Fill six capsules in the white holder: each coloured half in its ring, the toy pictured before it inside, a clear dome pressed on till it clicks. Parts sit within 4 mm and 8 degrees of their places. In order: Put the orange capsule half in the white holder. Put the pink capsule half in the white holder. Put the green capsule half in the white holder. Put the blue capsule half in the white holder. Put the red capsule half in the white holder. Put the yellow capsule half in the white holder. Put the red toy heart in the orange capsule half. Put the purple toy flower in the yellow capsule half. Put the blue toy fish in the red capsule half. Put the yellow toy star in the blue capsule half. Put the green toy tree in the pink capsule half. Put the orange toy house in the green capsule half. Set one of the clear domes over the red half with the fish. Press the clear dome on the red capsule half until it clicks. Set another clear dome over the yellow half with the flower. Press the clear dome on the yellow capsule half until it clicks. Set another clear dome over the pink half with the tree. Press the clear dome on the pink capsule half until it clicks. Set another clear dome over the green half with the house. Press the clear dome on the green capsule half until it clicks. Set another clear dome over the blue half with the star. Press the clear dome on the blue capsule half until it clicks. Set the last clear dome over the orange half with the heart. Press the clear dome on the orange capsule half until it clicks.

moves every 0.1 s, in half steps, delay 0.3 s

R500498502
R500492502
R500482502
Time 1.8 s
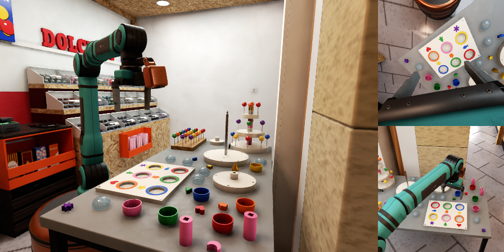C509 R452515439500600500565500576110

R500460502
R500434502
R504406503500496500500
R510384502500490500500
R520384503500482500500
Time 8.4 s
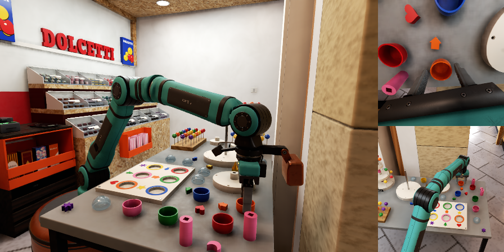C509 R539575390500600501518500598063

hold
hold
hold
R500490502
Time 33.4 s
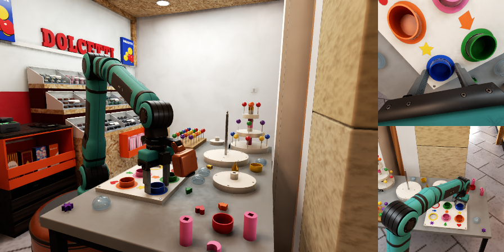C509 R476575414500600500565500576064

R531458471
R558466445
R580476422
R596486406
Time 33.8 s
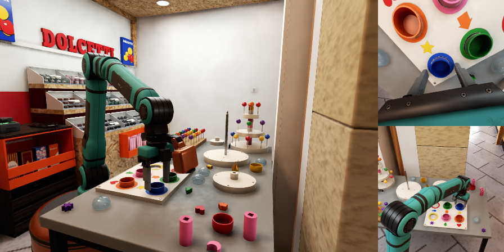C509 R477570413500600500565500576064

R603492399
R608494396
R608494396
R610494394
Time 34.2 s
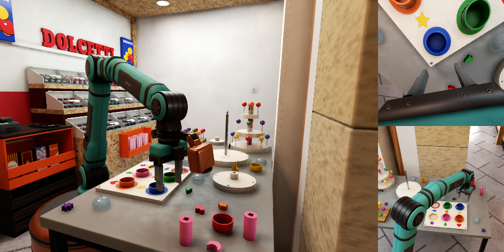C509 R488568401500600500565500576064

R608494396
R601498401
R589502411
R567508434
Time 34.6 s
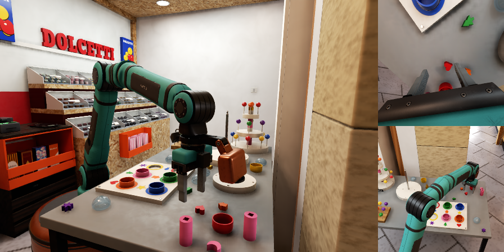C509 R507567383500600500565500576064

R546512457
R524510478
hold
hold
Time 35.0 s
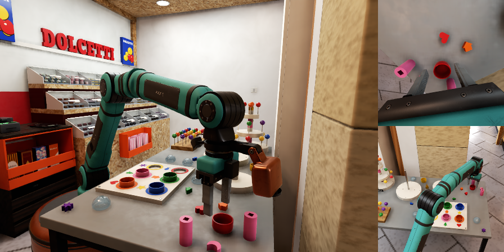C509 R519568371500600500565500576064

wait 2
R500508502
R502520502
R502530502
R502532502
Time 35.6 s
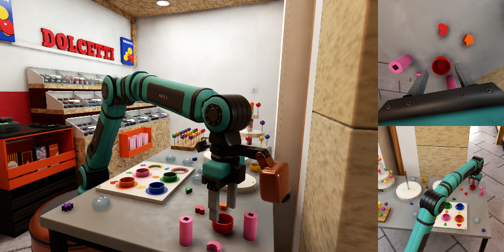C509 R520569370500600500565500576064

R500526502
R500518502
hold
R500502502
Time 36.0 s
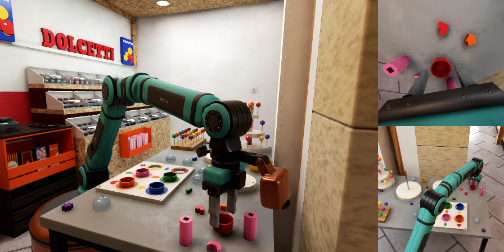C509 R521574370500600500565500576064

hold
R498498502500500500483
hold
hold
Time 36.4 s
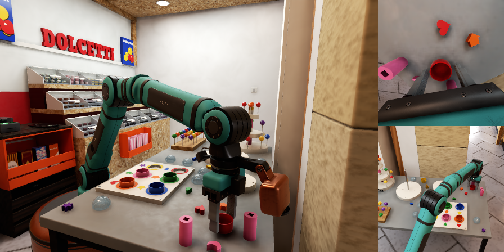C509 R521576370500600500565500576064

hold
R500492502
R500480502500500500497
R498462510
R495440521
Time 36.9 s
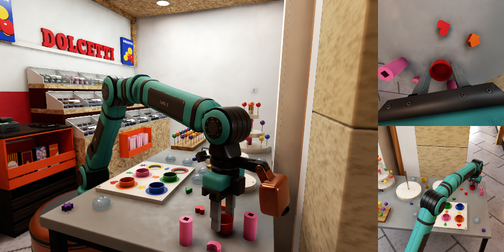C509 R521576370500600500565500576049

R484434546
R475442579
R466460608
R459474629
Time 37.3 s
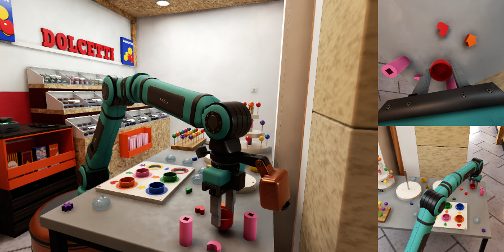C509 R520570371500600500565500576049

R455486639
R453492642
R454494645500500500500
R454496645
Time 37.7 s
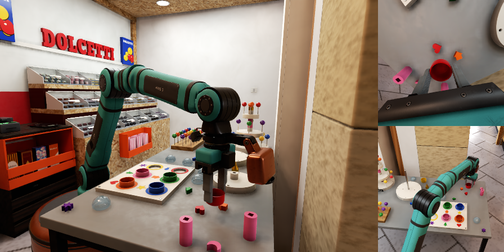C509 R515564387500600500565500576049

R452494644
R452496646
R452494644
R452496644
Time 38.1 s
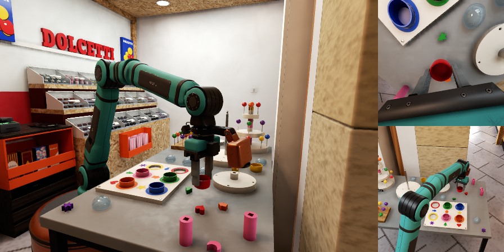C509 R508564408500600500565500576049

R452494644
R452496644
R453496638
R457500629
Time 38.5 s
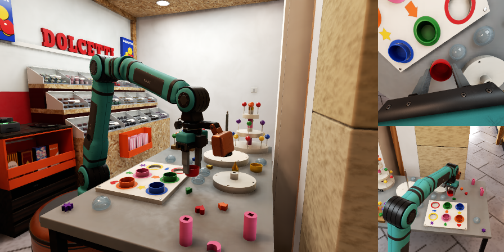C509 R501564430500600500565500576049

R465506604
R474512575
R485512544
R492508523
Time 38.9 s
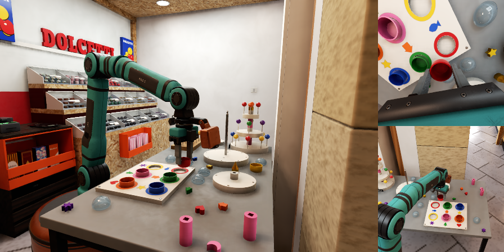C509 R495564451500600500565500576049

hold
hold
hold
hold
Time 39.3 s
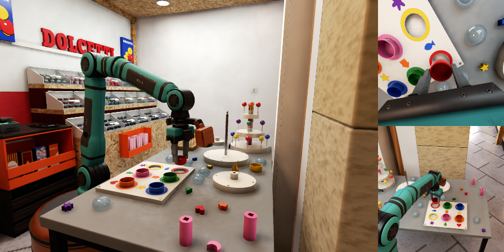C509 R492566458500600500565500576049

R498506500
R498516500
R498532500
R498540500
R498540500
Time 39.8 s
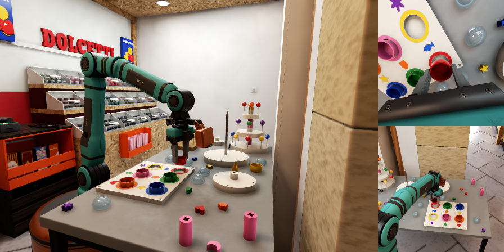C509 R492566459500600500565500576049

R498532500
R498522502
R498512502500500500515
R498506502
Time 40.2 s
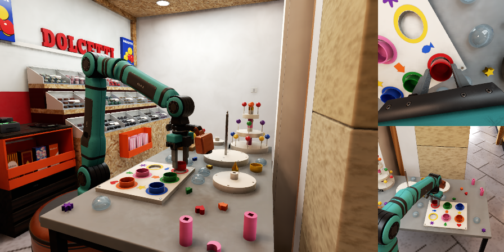C509 R492572459500600500565500576049

hold
hold
R500496500
R500486500
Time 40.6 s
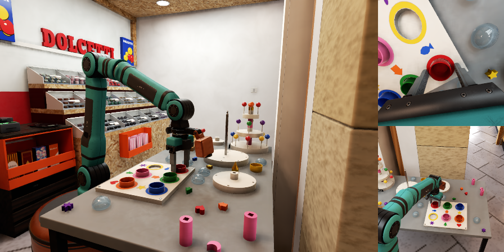C509 R492575459500600500565500576064

R502476500
R515464505
R538458506
R571462510
R603470515
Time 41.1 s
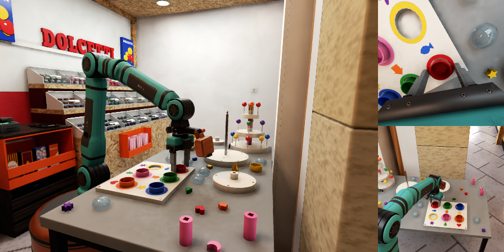C509 R492573458500600500565500576064

R627480517
R639486518
R643488519
R644488521
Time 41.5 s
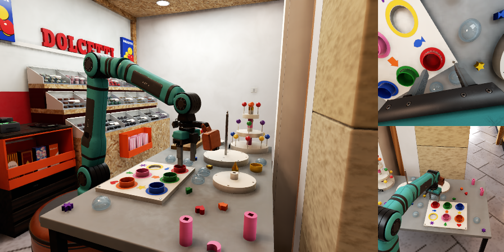C509 R503567460500600500565500576064

R644488521
R646488522
R647488520
R645488519
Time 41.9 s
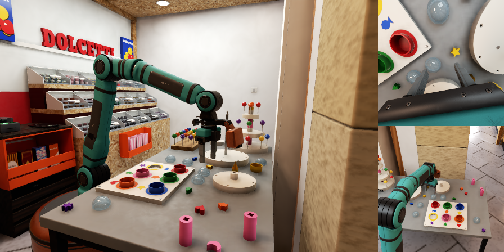C509 R525566463499600500565500576064

R645490519
R641492519
R631504517
R611518514
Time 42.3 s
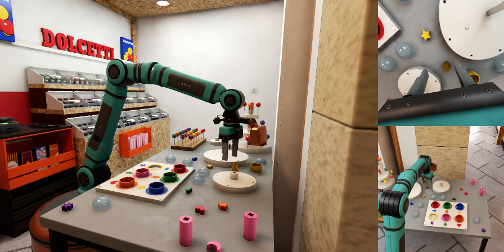C509 R548564466499600500565500576064

R577526511
R545528507
R518520503
hold
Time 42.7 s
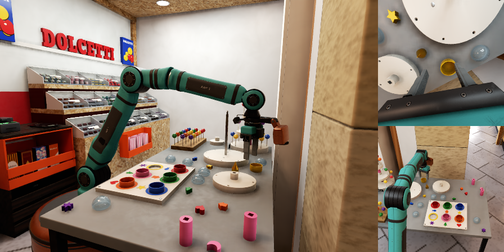C509 R568565468499600500565500576064

hold
hold
hold
hold
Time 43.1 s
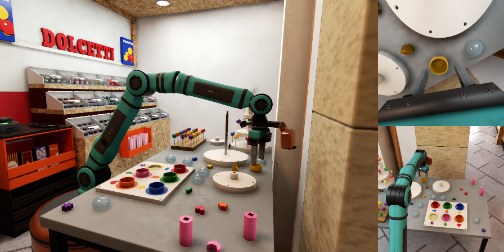C509 R572569469500600500565500576064

hold
hold
R496496497
hold
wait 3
